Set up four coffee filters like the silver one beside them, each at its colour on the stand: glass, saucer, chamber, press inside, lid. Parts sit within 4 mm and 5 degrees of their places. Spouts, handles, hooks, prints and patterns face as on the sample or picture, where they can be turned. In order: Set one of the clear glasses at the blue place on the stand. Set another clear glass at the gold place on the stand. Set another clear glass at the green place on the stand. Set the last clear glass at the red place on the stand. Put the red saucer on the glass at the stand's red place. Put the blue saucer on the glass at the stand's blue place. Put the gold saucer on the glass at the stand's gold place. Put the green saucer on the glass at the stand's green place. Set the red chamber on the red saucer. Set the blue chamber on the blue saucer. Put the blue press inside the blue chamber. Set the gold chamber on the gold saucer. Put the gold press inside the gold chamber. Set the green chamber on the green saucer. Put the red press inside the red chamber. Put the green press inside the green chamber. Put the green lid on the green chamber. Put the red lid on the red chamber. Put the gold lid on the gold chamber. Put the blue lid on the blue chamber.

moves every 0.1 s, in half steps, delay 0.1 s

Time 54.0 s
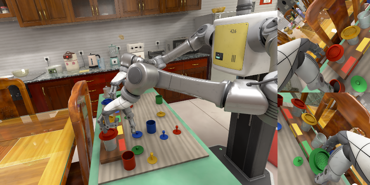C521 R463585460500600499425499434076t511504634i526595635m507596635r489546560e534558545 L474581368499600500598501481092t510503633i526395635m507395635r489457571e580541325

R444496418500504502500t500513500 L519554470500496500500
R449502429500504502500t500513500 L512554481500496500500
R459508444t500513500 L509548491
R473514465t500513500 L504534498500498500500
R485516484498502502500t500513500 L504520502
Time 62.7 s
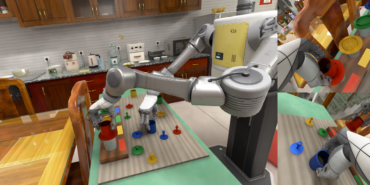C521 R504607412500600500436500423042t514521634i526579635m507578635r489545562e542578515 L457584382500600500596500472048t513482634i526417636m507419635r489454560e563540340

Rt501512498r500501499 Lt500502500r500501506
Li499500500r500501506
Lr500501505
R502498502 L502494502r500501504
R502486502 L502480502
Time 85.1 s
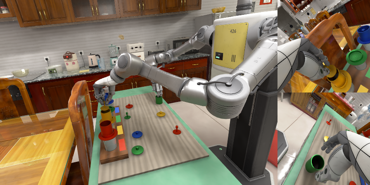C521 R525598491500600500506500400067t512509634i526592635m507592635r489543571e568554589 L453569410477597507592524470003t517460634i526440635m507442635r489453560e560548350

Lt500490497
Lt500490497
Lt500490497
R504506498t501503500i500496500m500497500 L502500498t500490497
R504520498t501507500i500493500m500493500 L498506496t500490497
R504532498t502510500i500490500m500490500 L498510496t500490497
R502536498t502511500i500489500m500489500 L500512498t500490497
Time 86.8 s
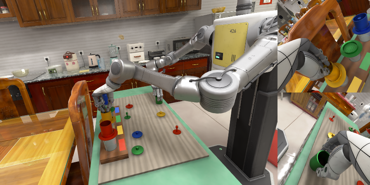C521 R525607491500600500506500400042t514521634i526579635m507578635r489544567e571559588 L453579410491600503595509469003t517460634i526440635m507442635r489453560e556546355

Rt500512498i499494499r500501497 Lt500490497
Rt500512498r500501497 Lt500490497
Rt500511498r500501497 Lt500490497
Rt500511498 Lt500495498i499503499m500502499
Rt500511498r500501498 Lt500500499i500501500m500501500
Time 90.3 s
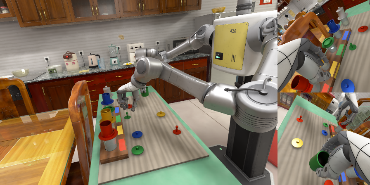C521 R499582474501600500475500403042t514520634i526579635m507578635r489547560e549555572 L484579408491600504583510445025t515470634i526429635m507429635r489457571e572550336

R412482437500538504500t499512498 L597532494500536498500
R410486437502538504500t499512498i500495500 L595532494500536498500
R410488439502536502500t499512498 L595534492500536498500
R410488439500536502500t499512498 L597536492500534498500
R410490439500536504500t499511498 L597538494500532498500
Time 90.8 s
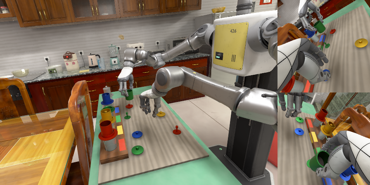C521 R475579457502600500445501417042t514521634i526579636m507578635r489547560e535555551 L508588406493600507561509422025t515470634i526429635m507429635r489457571e588551323

R410492439500532504500t499511498 L595538496500532498500
R412492441500528504500t499511498 L591536495500528498500
R423494448500524504500t499511498 L579534496502522498500
R436498457500520504500t499511498i499494499 L565530496500518498500
R455504471500514504500t499511498 L544524498500512498500
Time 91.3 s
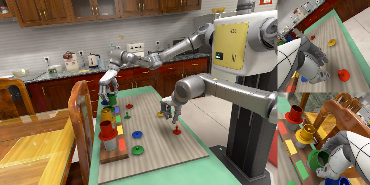C521 R452577442501600500425501433042t514521634i526579636m507578635r489547560e525550527 L531598404495600509541510409025t515470634i526429635m507429635r489457571e603550315

R471508485t499511498 L526518501500506498500
R486506497t499511498 L514510503
R498502502500502502500t499511498 L506502503500502500500
Rt499511498
Rt499511498
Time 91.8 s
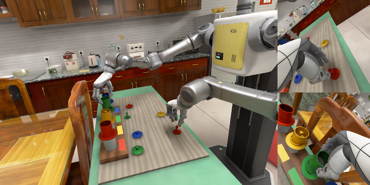C521 R447578438500600500422500437042t514521634i526579636m507578635r489547560e524548519 L536601404496600509537509407025t515470634i526429635m507429635r489457571e607550314

Rt499511498
R502498502t499511498
R502498504t499511498 L500498504
Rt499511498 L499500506
R502498504t499511498
Rt499511498
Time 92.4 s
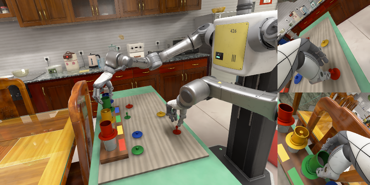C521 R447578438500600500422500437042t514521634i526579636m507578635r489547560e524548519 L535601404496600509537509407025t515470634i526429635m507429635r489457571e606550314

Rt499511498
R502498502t499511498
R502500502t499511498 L502504502t501495500i500504500m500503500
R502504504t499511498 L502514504t501494500i500505500m500505500
R502510504t499511498 L502524504t501494500i500505500m500505500
R502516504t499511498 L502528504t501495500i500506500m500505500
R502516502t499511498 L502524502t501495500i500505500m500505500
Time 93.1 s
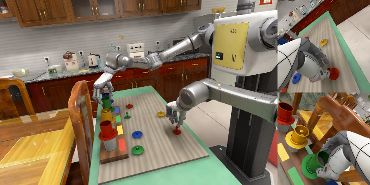C521 R446580439500600500422500437042t514521634i526579636m507578635r489547560e524549519 L536604405497600509537510407015t516464634i526434636m507433635r489457571e606552315

R502516502t499511498 L502516500t501496500i500506500m500505500
R502512502t499511498 L502510502t501496500i500506500m500505500
R502508502t499511498 L502504502t500501500i499501500m500505500
R500504502t499511498 Lt500497499i499502499m500501499
Rt499511498 Lt501492497i499504498m500501498r500500499
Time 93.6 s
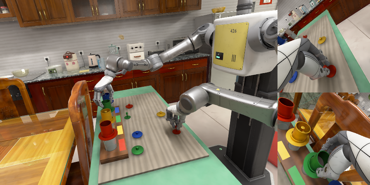C521 R446583439500600500422500437042t514520634i526579636m507578635r489547560e525551519 L535608405496600509537510407005t517461635i526440636m507440636r489457571e607554316

Rt499512498m500495499 Lt501488496i499506498m500503498r500500497
Rt499512498 Lt501491498i499505499m500503499
Rt499512498 Lt500492498r500500497
Rt499512498 Lt500492498i499505498r500500497
Rt499512498 Lt501491497m500504498r500500497
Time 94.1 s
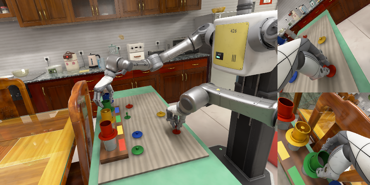C521 R446583439500600500422499437042t514520634i526579636m507578635r489547560e525551518 L536608405496600509537510407003t517459634i526440636m507439635r489457568e607554316

Rt500506499i499497499m500498499 Lt501490497i498506498r500500497
Rt500501500i500499500m500499500 Lt501489497i498506498m499505498r500499497
Rt500499500i500501500m500501500 Lt501490497r500499497
Lt501489496r500499497
Rt500499500i500501500m500502500 Lt501489496r500499498
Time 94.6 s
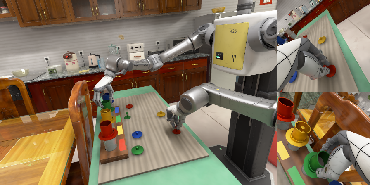C521 R446584439500600500422500437044t513519634i526579636m507579635r489547560e525551518 L536608405496600509537509407003t517459634i526440636m506440635r489456563e607554316

Ri500502500 Lt500490496
Rt499495500i500506500m500505500 Lt500490496r500498499
Rt499494500i500508500m500507500r500498505 Lt500490496
Rt499496500i499506500r500497507 Lt500490497
Rt500499500i499502500r500497507 Lt500490497
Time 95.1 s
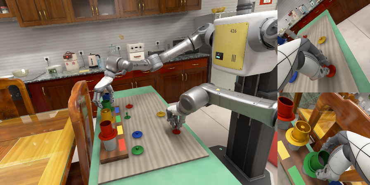C521 R446584439500600500422500437054t513515634i526585636m507584635r489546561e525551518 L535609405496600509537509407003t517459634i526440636m506440635r489454561e607554316

Rt500501500r500499506 Lt500489497
Lt500489496
R502488500 L502492502t500489496m500504498
R502472500r500500501 L502478502t500490496
R502460502 L502470502t500490496
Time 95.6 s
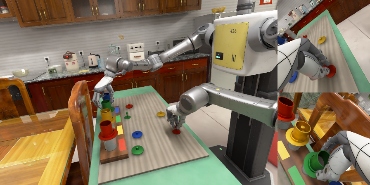C521 R446583439500600500422500437057t513514634i526588636m507587635r489544570e525551518 L535608405496600509537509407003t517459634i526440636m506440635r489453560e607554316

R504462504 L502470502t500490497
R504474502 L502478502t499490497
R502488502 Lt499490497
Lt499489497
Lt499489497
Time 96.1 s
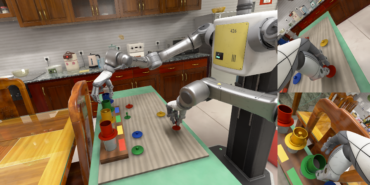C521 R446576439500600500422500437057t513514634i526588636m507587635r489543571e523548519 L536603405496600509537509407003t517459634i526440636m506440635r489453560e606551314

Lt499489497
R504494502t501504500i500497500m500497500 L500490502t499489496
R508486505t501507500i500493500m500493500 L498478500t499490496
R517480510t502510500i500490500m500490500 L482464496500496500500t499490496
R532476517t502511500i500489500m500489500 L461454490500490500500t499490496
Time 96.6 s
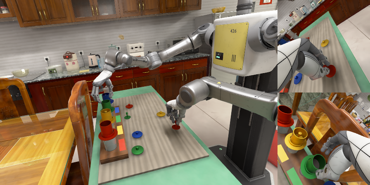C521 R447575439500600500422500438051t513517634i526584636m507584635r489543571e523547519 L535601405496600509537509407003t517459634i526440636m506440635r489453560e606550314

R548478527500498502500t502510500i500494500m500495500 L437448484502484502500t499490497
R559482536498496502500t500502500i500494500m500495500 L420446478502476502500t499490497m500503499
R563488536498496502500t500502500m500496500 L410446475504470504500t499490497
R559498532498494502500m500498500 L408448475503466506500t498490497
R552514527t500507499i500496499m499497499r500500498 L408452473503464506500t498490496m500504498
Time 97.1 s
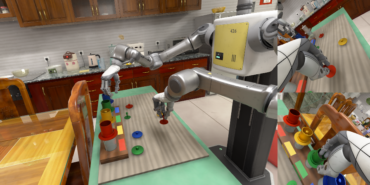C521 R458571445498600499423497436029t515528634i526572636m507573635r489543571e527551531 L518588400494599510552512415003t517459634i526440636m506440635r489453560e599545315

R544532525498496500500t500501500i500499500m500499500r500500501 L410454473503462506500t498490497
R536552520496494502500t500502500i500499500m500498500r500500501 L412458473503462506500t498490496
R528568517496492504500t500498500i500501500m500501500 L412460475503462506500t498490497
R523576514498494504500t500499500i500501500m500501500 L410460475503462506500t498490497
R515578510498494502500 L408460475503462506500t498490497
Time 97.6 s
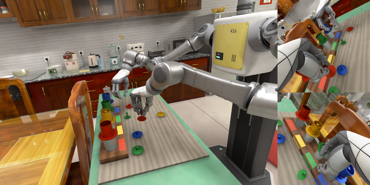C521 R469581451495600496427494432023t515531634i526570635m507570635r489543571e535561541 L493577392486599510576517437003t517459634i526440636m506440635r489453560e589545320

R510572505498494502500 L404462472501464506500t498490497
R506560503498496502500 L404464472501466506500t498490497
R506544503498498502500 L410472473501470506500t498490497
R504530502 L424484476501476506500t498490497
R504516502 L443498484502484504500t498490496
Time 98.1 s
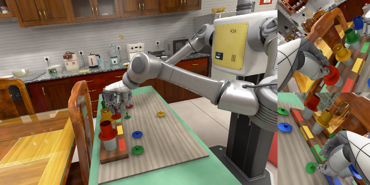C521 R471599452494600494430492429025t515530634i526571636m507571635r489543571e542570543 L468568385480598508591521464003t517459634i526440636m506440635r489453560e576545329

R502504500 L467510491500490504500t498490496
L484512494t497490496
L496508498500496502500t497490497m500503499
L502500500500498502500t497490497
Lt497490497
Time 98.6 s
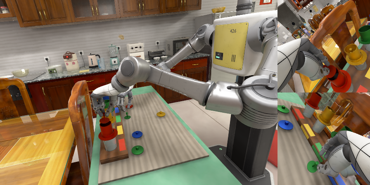C521 R471601452494600494430491429025t515530634i526571636m507571635r489543571e543571543 L459569382478597507593523472003t517459634i526440636m506440635r489453560e572546334

Lt497490496
Lt497490496
Lt497490497
R502498498 Lt497490497m500504498
Lt497490497
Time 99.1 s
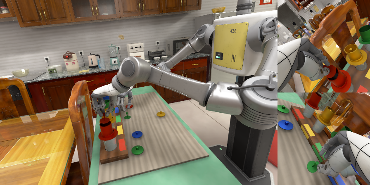C521 R471601452494600494430491429025t515530634i526571636m507571635r489543571e543571543 L459569382477597507593524472003t517459634i526440636m506440635r489453560e572547334

Lt497490497
Lt497490497
Lt497490497
R502500502t500501500i500498500m500499500 Lt497490496
R502510502t501504500i500495500m500496500 L498502500t496490496
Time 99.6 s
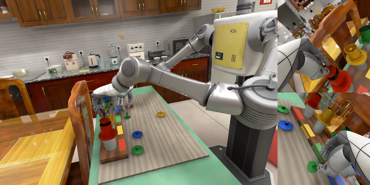C521 R471601452494600494430491429025t515530634i526571636m507571635r489543571e542571543 L459569382477597507593524472003t517459634i526440636m506440635r489453560e572547334

R504522500i500495500 L496506500t496490497
R504528500i500494500m500495500 L498510502t496490497
R502528502t500503501i500494500m500495501 L502510502t496490497
R502520500i500494500m500495501 L506510501t496490497m500503499
R502512500t501504500i500494500m500495500 L508508499500500498500t496490497
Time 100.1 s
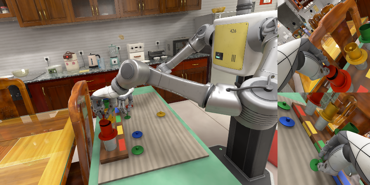C521 R471607452494600494430491429014t516534634i526563636m507565635r489543571e544574543 L458571382477597507593524472003t517459634i526440636m506440635r489453560e572548335

Rt501506500i500494500m500494500 L502510500497500490500t496490496
Rt501506500i500495500m500494500 L496516504494500483500t496490496
Rt500501499i500497499m500499499 L491524505494500481500t496490496m500504498
Rt501505498i499496498m500497498r500500499 L496532504494500483500t496490497
Rt501510497i498495498m499496497r500500497 L498522502t496490497
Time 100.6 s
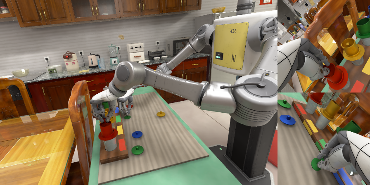C521 R471608452494600494430491429005t516538635i526557636m507560637r489543571e545574542 L458576382487599504595514472003t517459634i526440636m507440635r489453560e568546337

Rt501511496 L502510502498500498500t496490497
Rt501509497i499496498r500500497 Lt496490497
Rt501508497m500496498r500500497 Lt496490497
Rt500507498r500500497 L502498500t496490497
Rt500508498i499496499r500500497 Lt496490496
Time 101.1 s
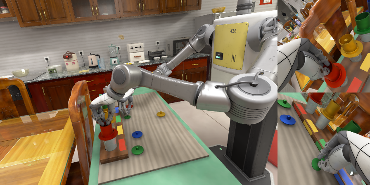C521 R471608452494600494430491429003t517539634i526557635m506559635r489544567e545574542 L458579382491600502595509472003t517459634i526440636m507440635r489453560e567545339

Lt496490496
Rt500508498r500501497 Lt496490496
Lt496490497
Lt496490497
Rt500508497r500501498 Lt496490497
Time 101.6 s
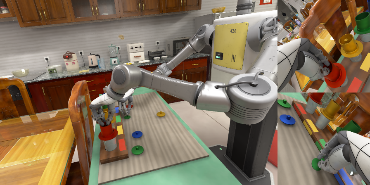C521 R471608452494600494430491429003t517539634i526556636m507559635r489544563e545574542 L458579382491600502595509472003t517459634i526440636m507440635r489453560e567545339

Rt500508497 Lt496490497m500503499
Rt500508497r499501499 Lt496490497
Rt500508498 Lt496490497
Rt500508498r500501500 Lt498495498i499503499m500502499
Rt500508498 L504498500t500500499i500501500m500501500
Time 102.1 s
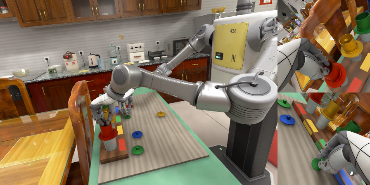C521 R471608452494600494430491429003t517539634i526556636m507559635r489546561e545574542 L458579382491600502595509472003t517459634i526440636m507440635r489453560e567545339

Rt500508498 Lt500501500i500499500m500499500
Rt500508498
Rt500508498 Lt500501500i500498500m500498500
Rt500508497 Li500498500m500498500
Rt500508497 Lt499504500i500496500m500496500
